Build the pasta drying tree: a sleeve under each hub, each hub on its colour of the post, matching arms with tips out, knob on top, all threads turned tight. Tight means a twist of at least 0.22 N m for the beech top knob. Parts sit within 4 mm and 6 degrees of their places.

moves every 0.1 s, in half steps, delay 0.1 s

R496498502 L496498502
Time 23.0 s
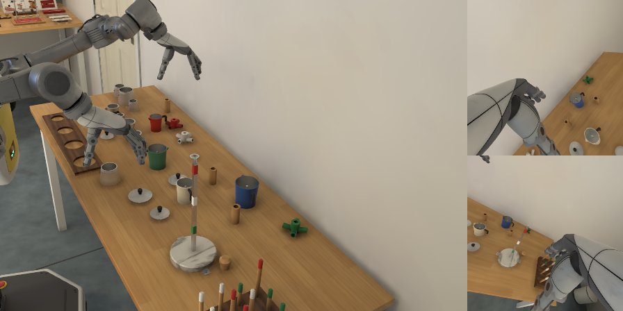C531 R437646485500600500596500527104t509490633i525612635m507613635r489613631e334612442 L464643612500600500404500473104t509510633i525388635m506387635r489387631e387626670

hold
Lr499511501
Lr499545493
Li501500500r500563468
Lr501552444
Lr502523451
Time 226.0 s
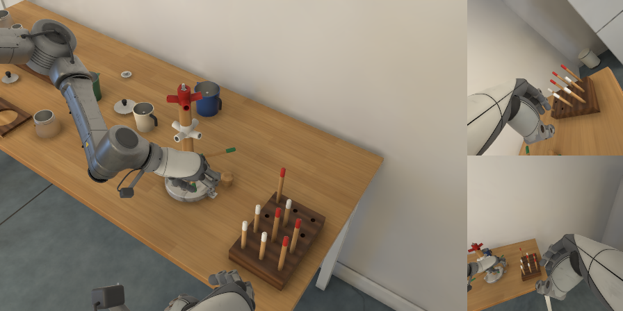C546 R495634317474577559592501540030t515528634i525573636m507574635r489543572e425610216 L489703417526593525404526503030t515472634i526427635m507426636r489456571e396646474

L581496461472456511500e565510408
L575498467474454511500e560506402
L563504472478452511500e554506400
L551510476480452511500e546504400
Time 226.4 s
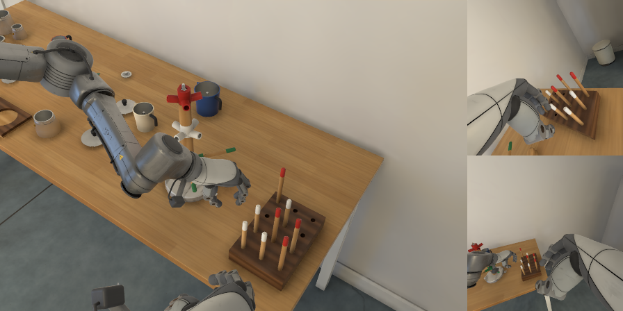C546 R495634317474577559592501540030t515528634i525573636m507574635r489543572e425610216 L505703409511599511406514469030t515472634i526427635m507426636r489456571e410648457

L535516483486456509500
L522514491492462506500
L510512498496470504500
L502508500498480502500
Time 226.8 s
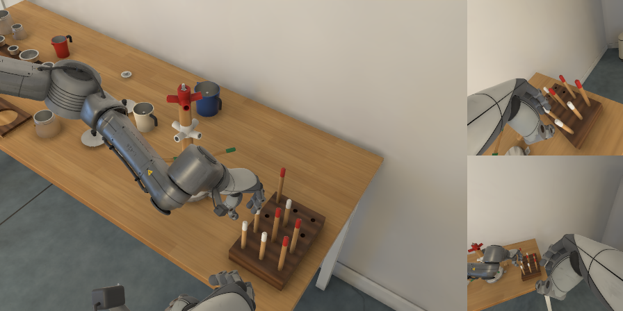C546 R495634317474577559592501540030t515528634i525573636m507574635r489543572e425610216 L513707404502600501419502441030t515472634i526427635m507426636r489456571e417649440

L500504500500490500500
L498500500500496500500
hold
hold
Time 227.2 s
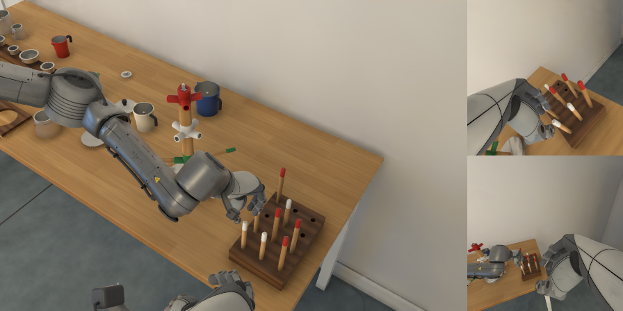C546 R495634317474577559592501540030t515528634i525573636m507574635r489543572e425610216 L514708404500600500425500434030t515472634i526427635m507426636r489456571e418649435

hold
hold
hold
L496496502
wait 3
L498520500t500498500i500503500m500504499
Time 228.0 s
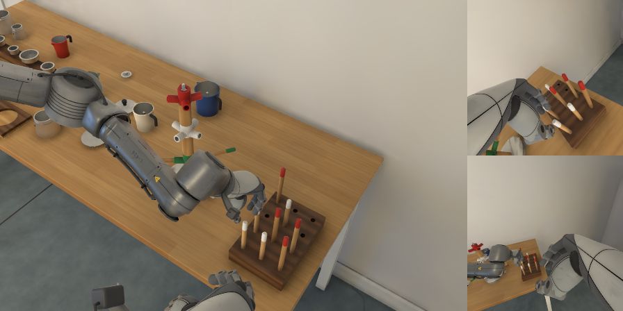C546 R495634317474577559592501540030t515528634i525573636m507574635r489543572e425610216 L514708404500600500425500434030t515472634i526427635m507426636r489456571e418649435

L500542500t501496500i500505500m500506499
L498554500m500505500
L498552500t500497500i500505500m500504500
L496548502t500497500i500505500m500504500e497514478
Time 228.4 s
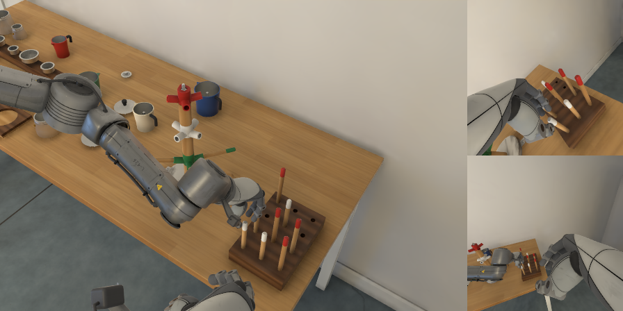C546 R495634317474577559592501540030t515528634i525573636m507574635r489543572e425610216 L514715404500600500425500434022t515469634i526431635m507431635r489456571e417652432

L496540502i500505500m500505500
L496522500t500497500i500505500m500504500
L496508500t500497500i500505500m500505500
Lt501497500i500505500m500505500
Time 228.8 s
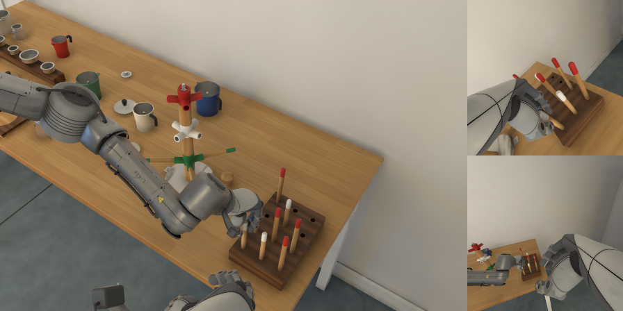C546 R495634317474577559592501540030t515528634i525573636m507574635r489543572e425610216 L514724404500600500425500434013t516466634i526437635m507436635r489456571e417655429

Lt501497500i500505500m500505500
Lt501497500i500505500m500505500
L498492502t500501500i499502500m500501500
L498470502t500495499i499502499m500502499r500500499
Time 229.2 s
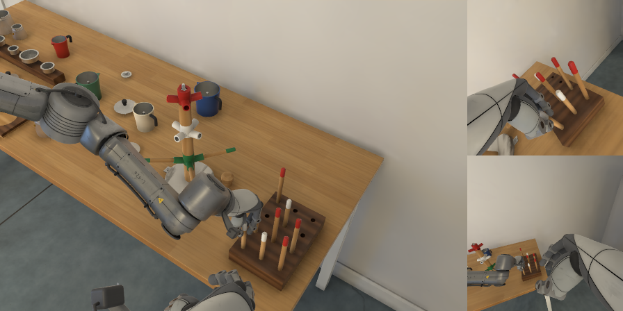C546 R495634317474577559592501540030t515528634i525573636m507574635r489543572e425610216 L514724404500600500425500434005t516463634i526442636m507442636r489456571e417655429

L496444500t501489496i498504497m499504497r500500497
L496412500t501485495i498506497m499505497
L496390500498500500500t501487496r500500497e517454533
L496376502t501488497i499507498m500506498r500500497e519444533
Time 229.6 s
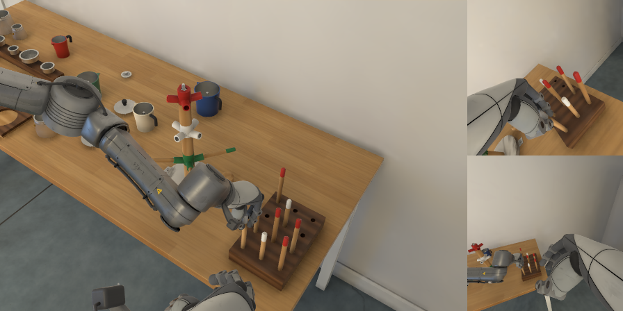C546 R495634317474577559592501540030t515528634i525573636m507574635r489543572e425610216 L514714404500600500425501434003t517461633i525443635m506442635r489456569e417652433

L492382504498498498500t500489496m500506497r500500497e515450529
L474422511490490490500t500489496r500499497
L449470522477478481500t500489496r500499497
L417502541471472475500t500488497r500499497
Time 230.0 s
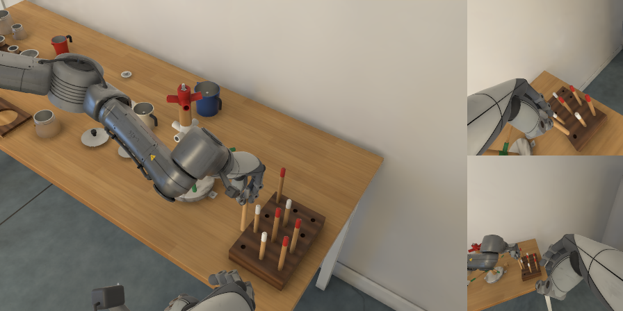C546 R495634317474576559592501540030t515528634i525573636m507574635r489543572e425610216 L513692405504600497427501432002t517461633i526444635m507442635r489456565e418644442

L394512556467472475500t500488496r500499497
L384516564467474479500t500488496e387578590
L382516564469476483500t500488496r500499498e381566581
L384516564471478485500t500489496r500499499e375558571
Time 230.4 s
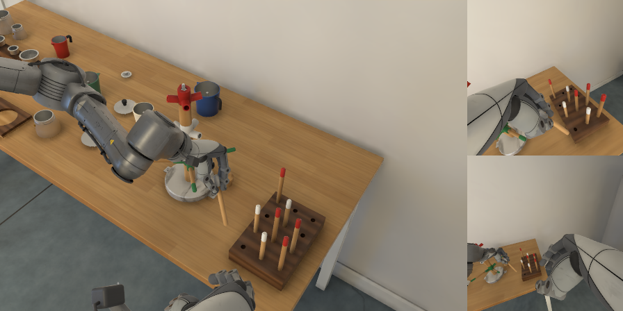C546 R495634317474577559592501540030t515528634i525573636m507574635r489543572e425610216 L495693414524595478441496419002t517461634i526444635m507442635r489455561e399659460

L386518568469478487500t500489496e366554563
L389518572470480489500t500489496e360546555
L391516576468480489500t499489496e354534549
L395516580468478489500t499489496e348522544
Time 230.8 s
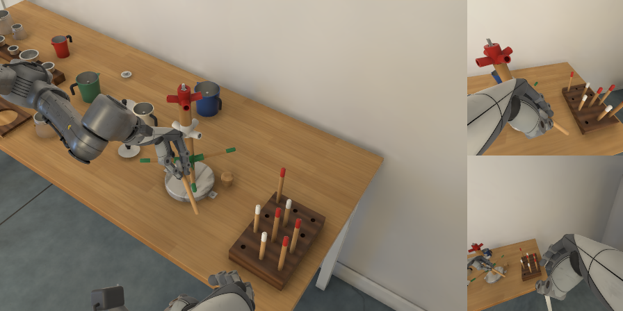C546 R495634317474576559592501540030t515528634i525573636m507574635r489543572e425610216 L472696427538585464453485413002t517461633i526444635m507442635r489454560e371671473

L397516584466478491500t499489496e343510536
L401512588464476491500t499489496e345498530
L405510590462476491500t499488496e347486524
L413508593460474492500t499488496e355476517
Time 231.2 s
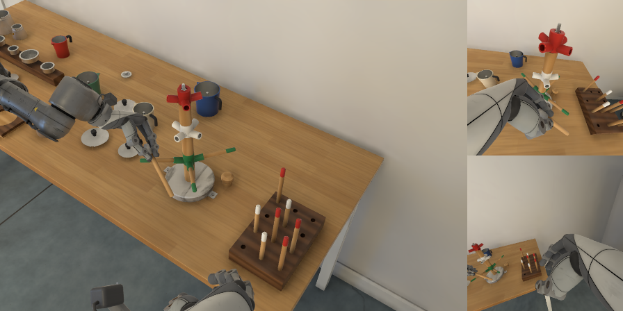C546 R495634317474576559592501540030t515528634i525573636m507574635r489543572e425610216 L452698443550572452465466413002t517461633i526444635m506442635r489454560e339673481

L423506595456474492500t499489496e368466511
L435506590456472492500t499489496e390460508
L447504586456472494500t499489496e414460507
L461502580456474496500t499489497
